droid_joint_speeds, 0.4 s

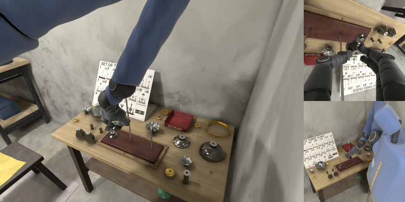R joints 33 118 -104 143 13 -39 35, 268 -632 937, 47 -25 -85, 73 65 21, 20, tips 0 -17 174, 15 23 177, -15 29 178. Torso joints 807. Base. Camera -375 -378 1493, 67 -50 -54, -61 -79 -2

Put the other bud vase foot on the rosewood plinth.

[-0.08, 0.31, -0.18, -0.11, 0.14, 0.27, 0.22, 0.96, 0.000, 0.000, 0.000, 0.000, 0.000, 0.000, 0.000, 0.000, 0.000, 0.000, 0.000, 0.000, 0.000]
